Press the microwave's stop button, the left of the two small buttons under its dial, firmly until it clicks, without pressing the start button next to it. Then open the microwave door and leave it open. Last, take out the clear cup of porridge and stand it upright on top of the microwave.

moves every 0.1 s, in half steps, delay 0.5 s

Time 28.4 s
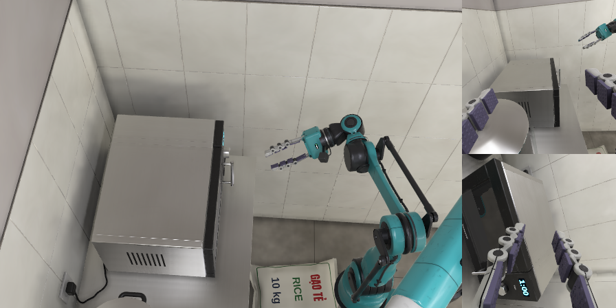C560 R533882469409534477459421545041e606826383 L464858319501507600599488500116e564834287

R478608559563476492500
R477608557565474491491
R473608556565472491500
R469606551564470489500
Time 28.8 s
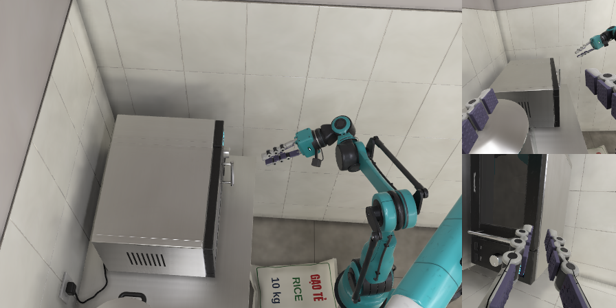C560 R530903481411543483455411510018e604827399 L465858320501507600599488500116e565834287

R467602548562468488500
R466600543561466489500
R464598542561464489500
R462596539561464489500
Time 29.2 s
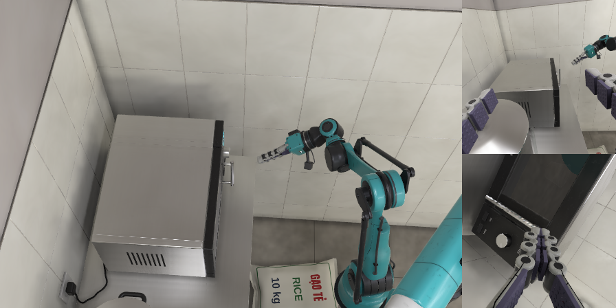C560 R526923492415552489453418468000e600831415 L464858320501507600599488500116e565834287

R459594536558462489500
R456592531558462489500
R456586528555462489500
R458578524551464490500
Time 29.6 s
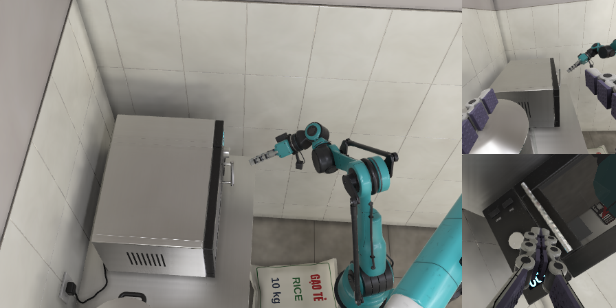C560 R520942501421560494459440432000e594839429 L464858320501507600599488500116e565834287

R464566519544468490500
R471550516535474492500
R482532510523482494500
hold
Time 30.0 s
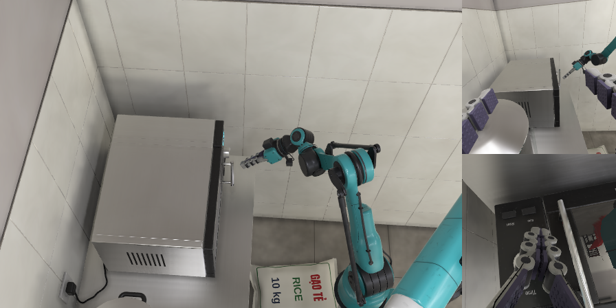C560 R512960508426567499476471407000e586848441 L464858320501507600599488500116e565834287

R499502498504498499500
R502496496
hold
hold
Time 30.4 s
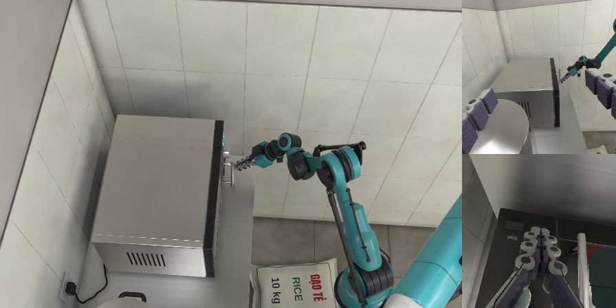C560 R505972512430571502495498400000e579857448 L464858320501507600599488500116e565834287

hold
hold
R503492497
hold
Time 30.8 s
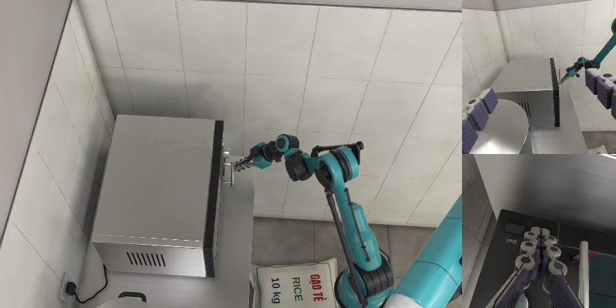C560 R505973512430571503496500400000e578858448 L465858320501507600599488500116e565834287

R503492497
hold
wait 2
R500498497
R497502497
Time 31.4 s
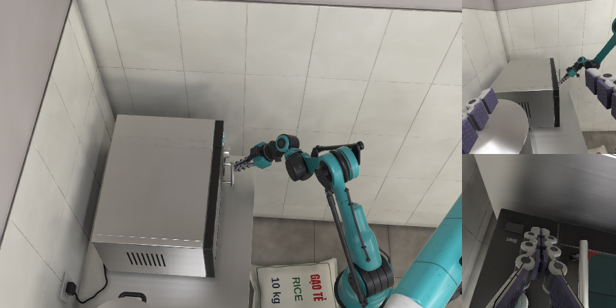C560 R505973512430571503496500400000e578857448 L465858320501507600599488500116e565834287

R493506495
R492506496
R492506496
R492504496
R492506496
R492506496
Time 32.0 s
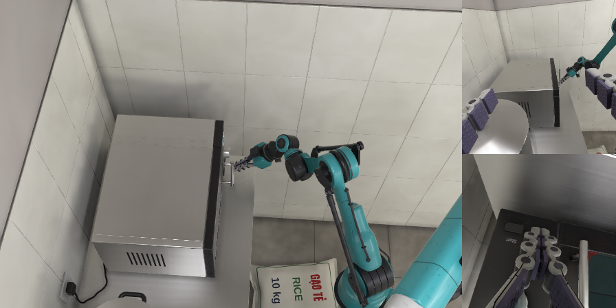C560 R504973512430571503496500400000e578857448 L465858320501507600599488500116e565834287

R492506496
R492506496
R493506498501498502500
R493506498
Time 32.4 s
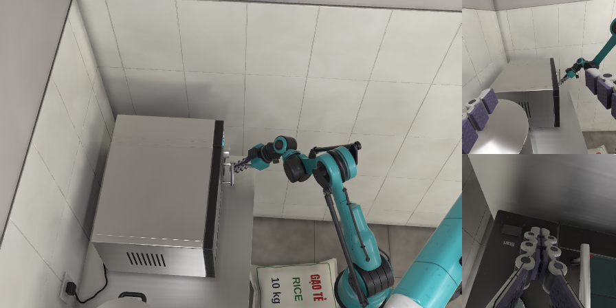C560 R502975511430571503496500400000e576859448 L465858320501507600599488500116e565834287

R492504496
R490500498500500500500
R487496497
R487496497
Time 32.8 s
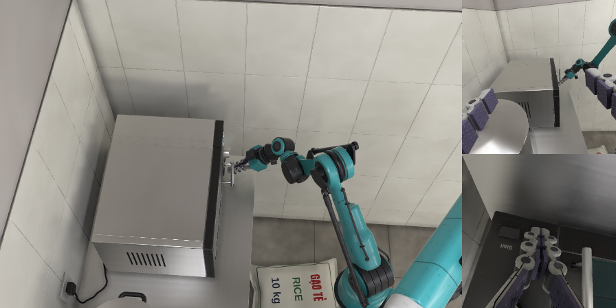C560 R501977511430571503496500400000e575861449 L464858320501507600599488500116e565834287

R487496497
R489496499
R486496499
R482496500
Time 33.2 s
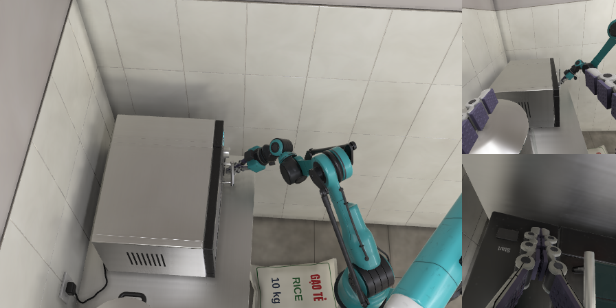C560 R499978511430571503497500400000e574862450 L465858320501507600599488500116e565834287

R502496499
hold
hold
hold
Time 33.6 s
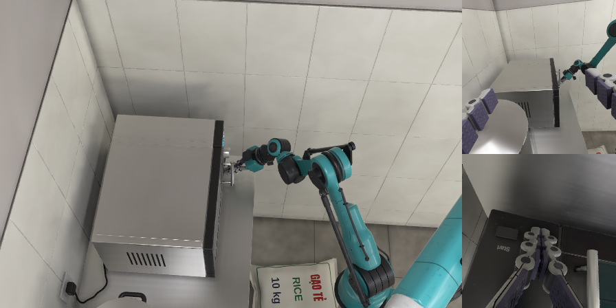C560 R498978511430571503496500400000e573862449 L465858320501507600599488500116e565834287

R499496498
hold
R507494497
R526490497
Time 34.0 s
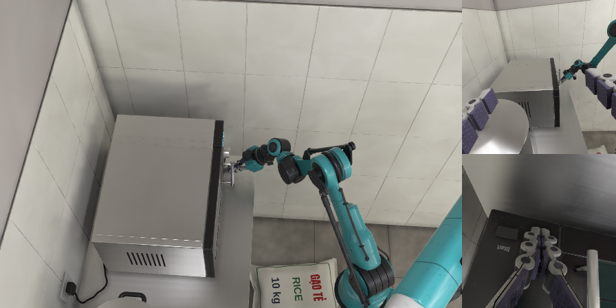C560 R498978511430571503497500400000e573862450 L464858320501507600599488500116e564835287

R548480492500500500514
R564466484500498500500
R566446470500496497540
R556424457501492494540
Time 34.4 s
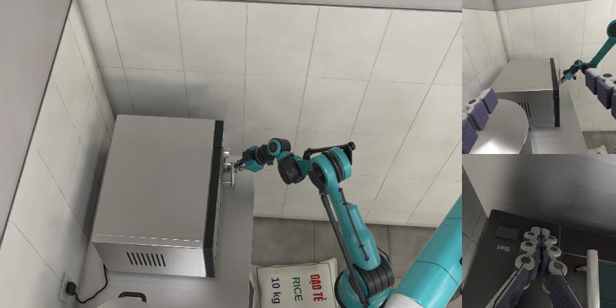C560 R498978511430571503496500400000e574862450 L465858320501507600599488500116e565834287

R542406447499490493540
R533398442499490493500
R519404444499492493500
R499418454501492494500
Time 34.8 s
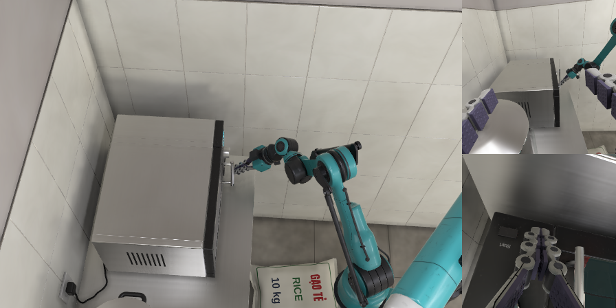C560 R507973509430571502497500400010e579856447 L465858320501507600599488500116e565834287

R475438466
R451458481
R440472490500498500492
R442480495
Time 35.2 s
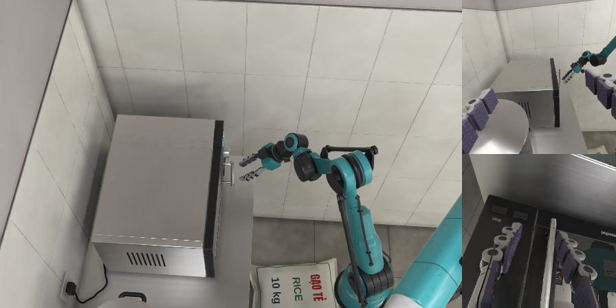C560 R513959501433574499502500400049e584846437 L464858320501507600599488500116e565834287

R456484497
R476488496
hold
hold
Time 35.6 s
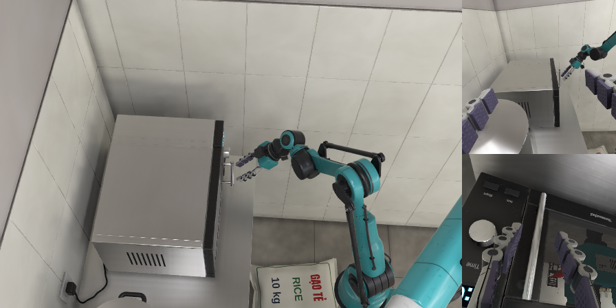C560 R506949495435576497505500400049e585839427 L464858320501507600599488500116e565834287

hold
hold
hold
hold
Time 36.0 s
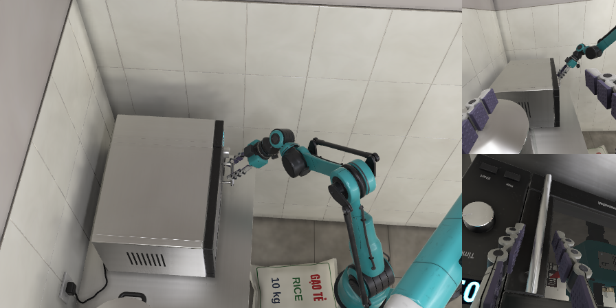C560 R500947495435576496506500400042e583839426 L464858320501507600599488500116e565834287

R503496497500500500460
R503496497500500500460
R502496499500500500460
R502496499500500500463
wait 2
R510496497
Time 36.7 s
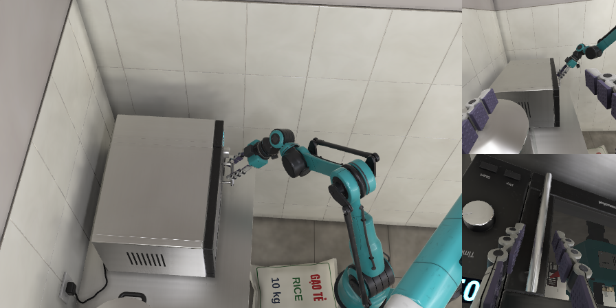C560 R500947495435576496506500400041e583839426 L464858320501507600599488500116e565834287

R526498491500502500500
R553498486
R579498477500502500500
R600498468498502501500
R608498459498504501500
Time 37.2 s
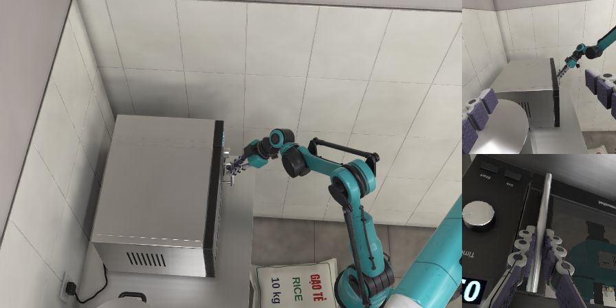C560 R500947495435576496506500400011e583839426 L464858320501507600599488500116e565834287

R610498449
R610498442500502497500
R606498434499502498500
R601498428499504498500
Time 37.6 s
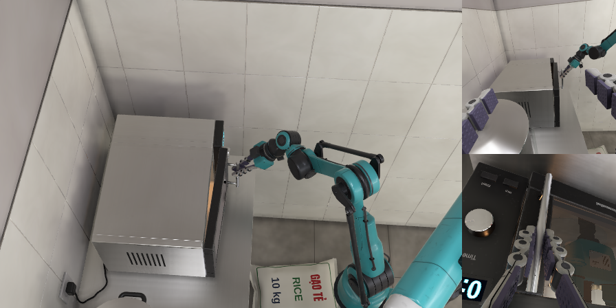C560 R507947494434576498504500400011e586837424 L464858320501507600599488500116e565834287

R596498422
R592500417499502498500
R587500411499502498500
R580500409499502498500
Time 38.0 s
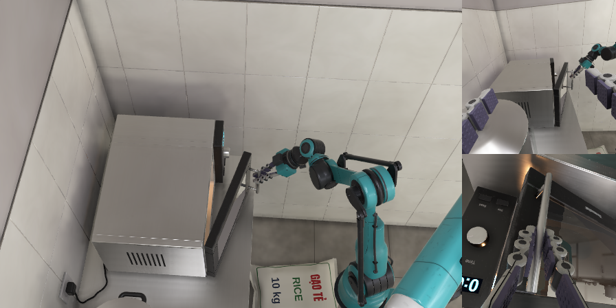C560 R526947486434575499501500400011e595833417 L465858320501507600599488500116e565834287

R570500412500502500500
R555500422
R539500443498500501515
R519500466
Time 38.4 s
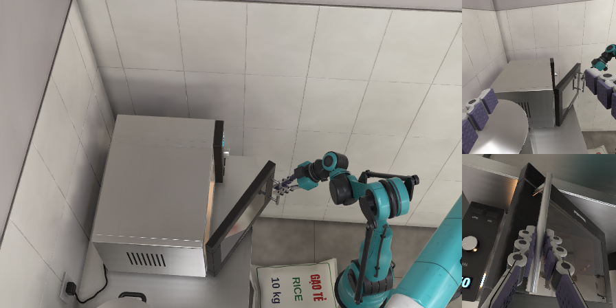C560 R546947472434575502498500400011e603828403 L465858320501507600599488500116e564835287

R507500487
hold
R503498500499500498500
hold
